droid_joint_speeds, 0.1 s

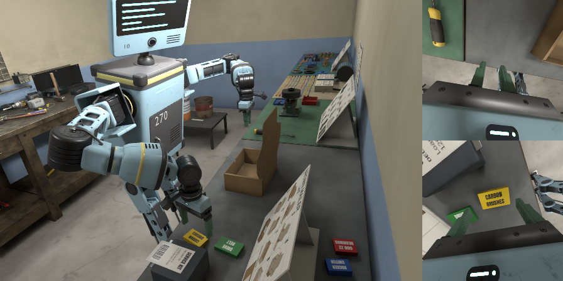R joints 112 66 -124 108 -93 67 -32, 406 -383 939, 1 0 -100, -96 29 -1, 97. L joints 108 62 -102 125 -90 84 -117, 364 277 1028, 0 1 -100, 0 -100 -1, 30. Torso joints 508. Base. Camera 780 -952 1548, -41 81 -42, 90 42 -9

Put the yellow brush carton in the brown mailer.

[-0.31, -0.07, 0.07, -0.12, -0.09, -0.13, -0.01, 0.12, -0.01, 0.01, -0.01, -0.01, 0.00, -0.01, -0.02, 0.73, 0.002, 0.000, 0.000, 0.00]
